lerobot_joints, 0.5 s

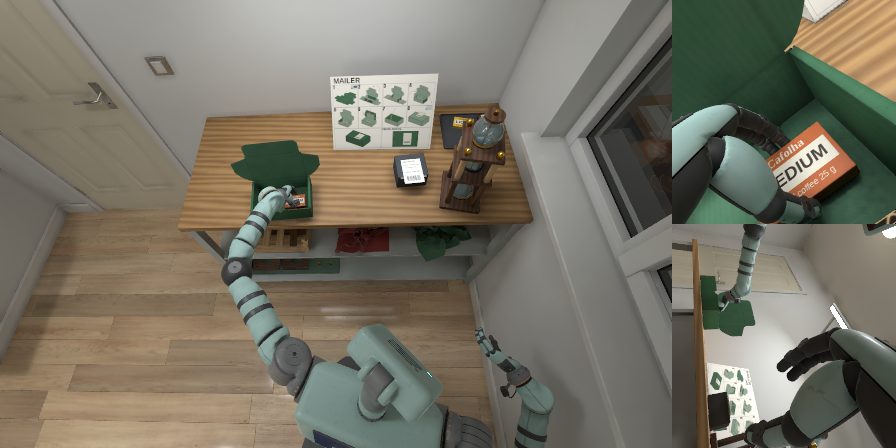R joints -14 36 29 133 -67 58 57, 386 -276 908, 82 44 -37, -9 74 67, 54, tips 13 6 105, 18 72 105, 3 73 105. L joints 82 80 -72 62 105 -53 46, 680 502 873, 8 -19 -98, -92 -40 0, 51, tips 12 -7 104, 18 -70 105, 3 -71 105. Torso joints 144. Base. Camera 96 18 2001, 42 22 -88, 34 -94 -8
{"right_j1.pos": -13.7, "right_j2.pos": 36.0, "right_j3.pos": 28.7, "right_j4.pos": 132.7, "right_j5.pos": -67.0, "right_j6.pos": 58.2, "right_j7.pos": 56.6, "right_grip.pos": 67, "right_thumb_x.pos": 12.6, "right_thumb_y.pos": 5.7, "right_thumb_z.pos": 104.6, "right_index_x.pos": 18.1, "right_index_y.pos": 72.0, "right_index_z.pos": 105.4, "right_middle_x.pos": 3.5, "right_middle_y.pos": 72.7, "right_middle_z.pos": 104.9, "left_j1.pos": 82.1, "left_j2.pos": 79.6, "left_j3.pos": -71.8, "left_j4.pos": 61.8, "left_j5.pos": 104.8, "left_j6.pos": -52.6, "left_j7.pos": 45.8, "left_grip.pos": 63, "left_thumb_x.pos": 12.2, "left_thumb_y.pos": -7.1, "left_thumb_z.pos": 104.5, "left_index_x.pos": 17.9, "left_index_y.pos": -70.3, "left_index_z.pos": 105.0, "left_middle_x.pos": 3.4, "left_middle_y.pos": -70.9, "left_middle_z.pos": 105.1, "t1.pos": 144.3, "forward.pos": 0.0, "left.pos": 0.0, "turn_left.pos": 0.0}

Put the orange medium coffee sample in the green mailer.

{"right_j1.pos": -13.7, "right_j2.pos": 36.0, "right_j3.pos": 28.7, "right_j4.pos": 132.7, "right_j5.pos": -67.0, "right_j6.pos": 58.2, "right_j7.pos": 56.6, "right_grip.pos": 67, "right_thumb_x.pos": 12.7, "right_thumb_y.pos": 5.5, "right_thumb_z.pos": 104.5, "right_index_x.pos": 18.0, "right_index_y.pos": 72.2, "right_index_z.pos": 105.4, "right_middle_x.pos": 3.5, "right_middle_y.pos": 73.2, "right_middle_z.pos": 104.8, "left_j1.pos": 82.0, "left_j2.pos": 79.3, "left_j3.pos": -71.8, "left_j4.pos": 61.6, "left_j5.pos": 104.5, "left_j6.pos": -52.4, "left_j7.pos": 45.9, "left_grip.pos": 45, "left_thumb_x.pos": 12.5, "left_thumb_y.pos": -16.0, "left_thumb_z.pos": 104.0, "left_index_x.pos": 17.7, "left_index_y.pos": -64.4, "left_index_z.pos": 104.7, "left_middle_x.pos": 3.4, "left_middle_y.pos": -68.4, "left_middle_z.pos": 104.9, "t1.pos": 144.3, "forward.pos": -0.2, "left.pos": -0.1, "turn_left.pos": 0.0}
